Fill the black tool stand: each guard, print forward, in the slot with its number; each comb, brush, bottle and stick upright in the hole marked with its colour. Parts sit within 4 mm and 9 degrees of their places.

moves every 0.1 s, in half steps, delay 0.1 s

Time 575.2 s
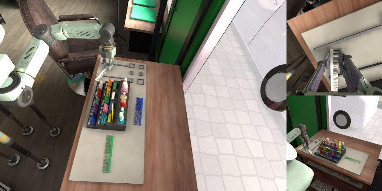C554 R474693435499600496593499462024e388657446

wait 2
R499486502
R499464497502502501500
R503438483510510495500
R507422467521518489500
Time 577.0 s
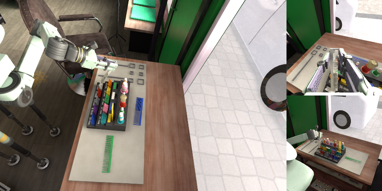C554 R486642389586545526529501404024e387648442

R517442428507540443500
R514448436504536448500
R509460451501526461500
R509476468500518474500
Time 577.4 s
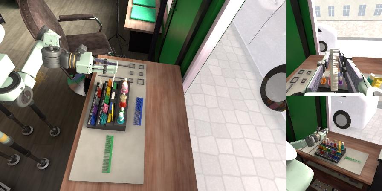C554 R489630373600505501501501400024e391662447

R505490484500510486500
hold
hold
hold
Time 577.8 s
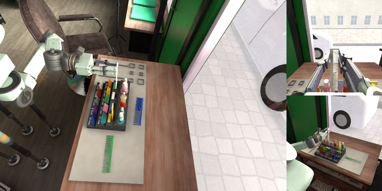C554 R489628371600498497497501400024e392666447

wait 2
R501502503
hold
R502500501
hold
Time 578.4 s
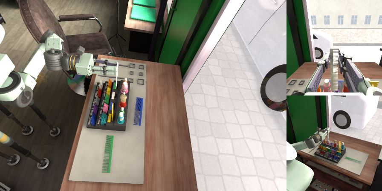C554 R489628371600498497497501400024e392666448

hold
R500502500
R500510500e500510500
R500526500e500524500
R500542500e499538502
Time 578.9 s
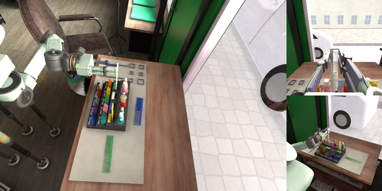C554 R490630371600498497497501400024e392667448

R500546500e499542502
R500544500e500542500
R500540500e500540500
R500536500e500538500
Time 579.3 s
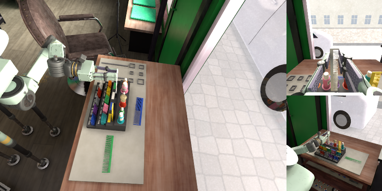C554 R490640371600498497497501400024e392675448

R500536500e501536498
R500526500e501530498
Re502516497
hold
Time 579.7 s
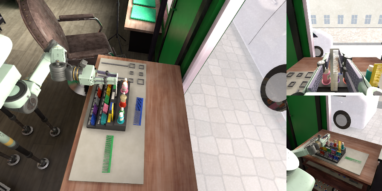C554 R490646371600498497497501400024e392683448

hold
hold
hold
R500502500
R500506500
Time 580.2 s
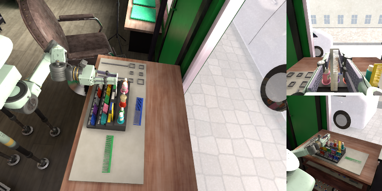C554 R490646371600498497497501400024e392683448

R498510499498500499500
R497512501
R498512499
R500512500
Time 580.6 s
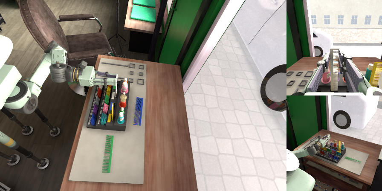C554 R489648371600498497497500400024e392685448

R500512500
R500510500
R500510500
R500510500
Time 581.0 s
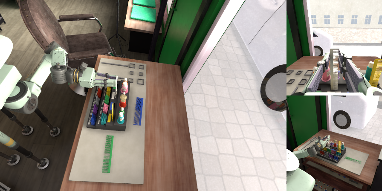C554 R489650371600498497497500400024e392687448

R500510500
R500510500
R500512500
R500512500
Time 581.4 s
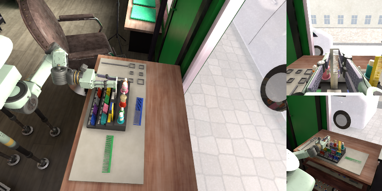C554 R489652371600498497497500400024e392688448

R500510500e496504502
R500510500e493502503
R500510500
R500512500
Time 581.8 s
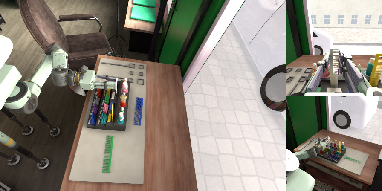C554 R489655371600498497497500400024e392689449

R500510500
R500510500
R500510500
R500512500
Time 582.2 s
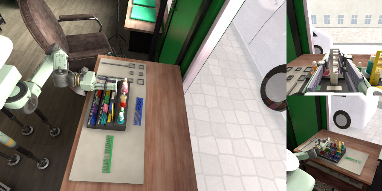C554 R489657371600498497497500400024e391691449

R500510500
R500510500
hold
R500504500
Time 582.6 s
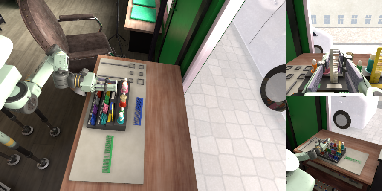C554 R489659371600498497497500400024e392693449

hold
hold
R501502498499500502510
R501502498499500502508
hold
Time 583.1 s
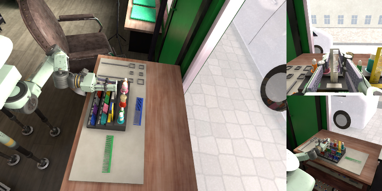C554 R489659371600498497497500400025e392693449

hold
hold
hold
hold
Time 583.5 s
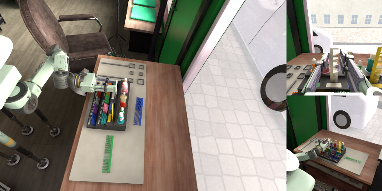C554 R489659371600498497497499400032e392693449

hold
hold
R498498499
hold
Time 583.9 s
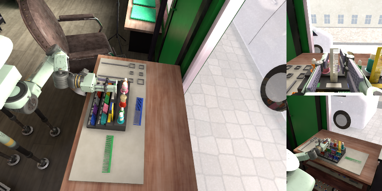C554 R489659371600498497497499400032e392693449

R500500500
hold
R500500500
R487490499500502500500
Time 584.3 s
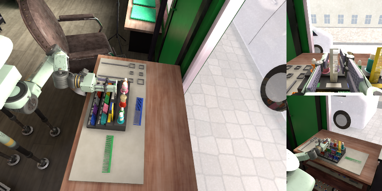C554 R489659371600498497497499400032e392693449

R473482495501502503500
R461484471502506515500e486448496
R458494438504514531503e501420484
R465508412504520543500e525410471
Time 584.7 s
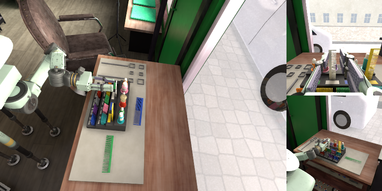C554 R484657368600503494494500400032e390688449

R480522400507524549504
R489528397512532552500
R494528397515540555500
R497524404519544552500
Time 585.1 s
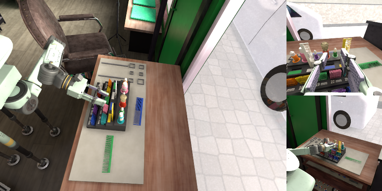C554 R479661345587542476473501404037e402667439

R501522408521548549503
R505520413523552545500e611492425
R508520420527552543500e624506408
R511524419533554537500e611496395
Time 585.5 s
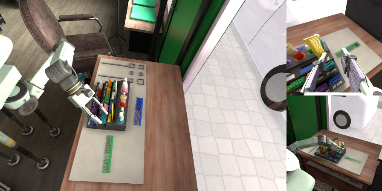C554 R479665328559571461444500417040e418664428

R513526416536556532504e592482380
R518528412537556528500
R521532410538556522500
R525536407539556517500
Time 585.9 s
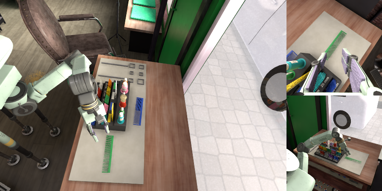C554 R482670310522591465416500446044e439661403

R527540408538554512500
R528544414536552506500
R525544426532546501503
R518540445523532500500
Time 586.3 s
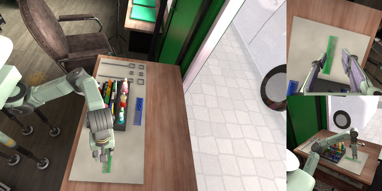C554 R488678291501599488401499484044e449659370

R512534470513516499500
R508520491505506496500
R504508498
hold
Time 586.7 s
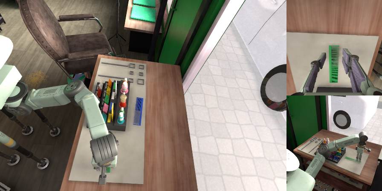C554 R490685284499600500400499500047e450661356

hold
R501520498
R499538497
R500540500
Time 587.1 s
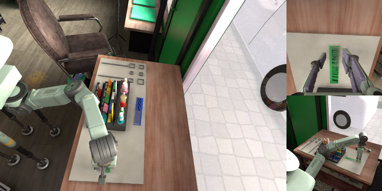C554 R490687283500600500400500500047e451661356

R500530500
R500518500
hold
hold
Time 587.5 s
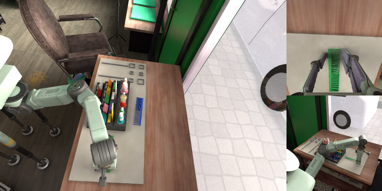C554 R490693283500600500400500500047e452664359

R500504500500500500481
hold
hold
hold
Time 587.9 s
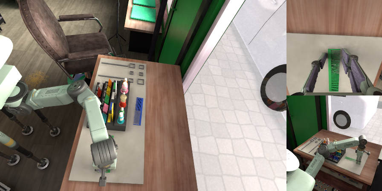C554 R490693283500600500400500500042e452664359

hold
hold
hold
hold
R500484500
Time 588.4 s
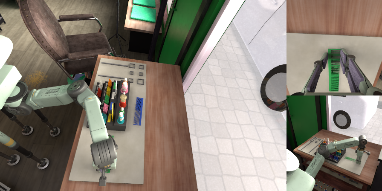C554 R490693283500600500400500500035e452664359

R499460502497500501500
R495426508488494500500
R491406518479488499500
R485396531469478497500
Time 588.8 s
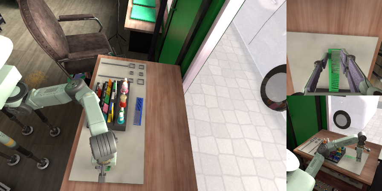C554 R490682284500600495400500497035e451661359

R479396541460472496500
R474400552450466492500
R473408558444462488500e476510643
R474412568441458484500e480538641
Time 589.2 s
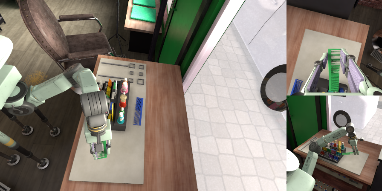C554 R485661294511593465403501475035e446655377

R477422575446458480500e472548631
R481430587453456477500
R482438597460454477500
R485454604466454479500
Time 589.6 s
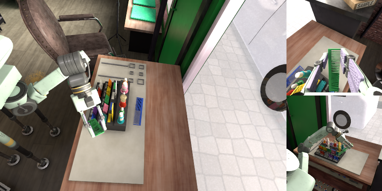C554 R480644311540570441417501445035e438663407

R491468608473456479500
R496476611479458480500e431530580
R500484613484458480500e433532569
R508488616485458479500e424534568
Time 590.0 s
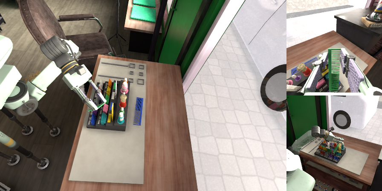C554 R478637334568550447439500421035e423669428

R513492615487460475500e415532565
R518496615486460473500e420542556
R522500615488460471500
R531506616490462468500
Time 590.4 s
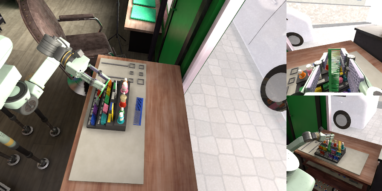C554 R481636362591528470469499405035e402680443

R536510612492464467500
R535518602494468468500
R529526589496472472500
R518534558498480480500
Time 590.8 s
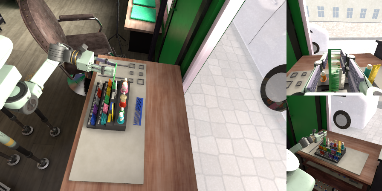C554 R487639382599507489489500401035e395692448

R509534527499490490500
R505522508
hold
hold
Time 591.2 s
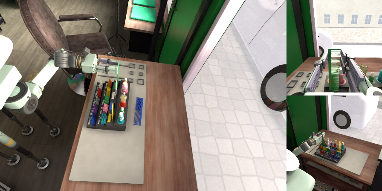C554 R489644388600499496496499400035e392703450

hold
R500502500
R500504500
R500508500
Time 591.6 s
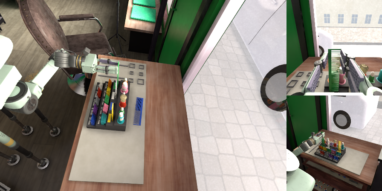C554 R489645388600500496496500400035e392703450

R500510500
R500510500
R500510500
R500512500
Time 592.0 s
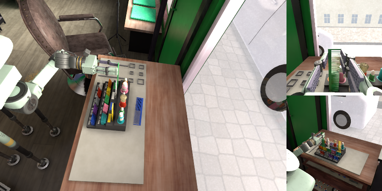C554 R489647388600500496496500400035e392705450

R500510500
R500510500
R500510500
R500510500
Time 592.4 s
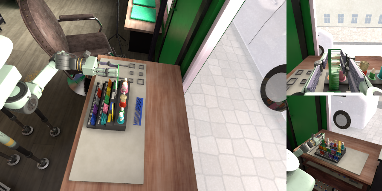C554 R489649388600500496496500400035e392707450

R500510500
R500512500
R501512498
R501510498
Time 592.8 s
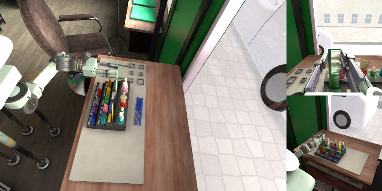C554 R489651388600500496496499400035e391709450

R500508500
R500510500
R500512500
R500510500
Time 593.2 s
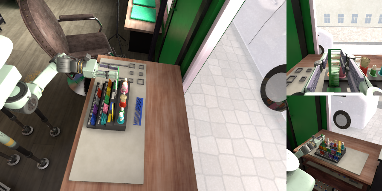C554 R489653388600500496496500400035e391711450

R500510500
R500510500
R500510500
R500508500
